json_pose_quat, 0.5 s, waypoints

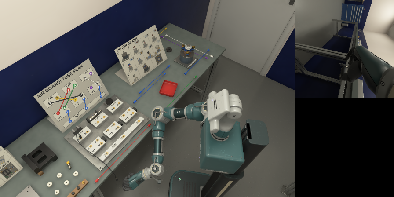R 495 123 747, 81 -24 -53, 33 94 8, 17, tips 17 24 107, 17 69 108, 6 43 74, -10 40 66, -21 39 60. Base. Camera 293 534 2100, 10 -61 -79, -99 -16 0
{"arm": {"position": [0.495, 0.123, 0.747], "rotation": [0.481, 0.163, 0.860, -0.047], "gripper": 0.017, "thumb": [0.017, 0.024, 0.107], "index": [0.017, 0.069, 0.108], "middle": [0.006, 0.043, 0.074], "ring": [-0.010, 0.040, 0.066], "little": [-0.021, 0.039, 0.060]}, "base": [0.000, 0.000, 0.000]}

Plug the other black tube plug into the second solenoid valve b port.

{"arm": {"position": [0.564, 0.120, 0.738], "rotation": [0.450, 0.148, 0.880, 0.002], "index": [0.017, 0.070, 0.108]}}
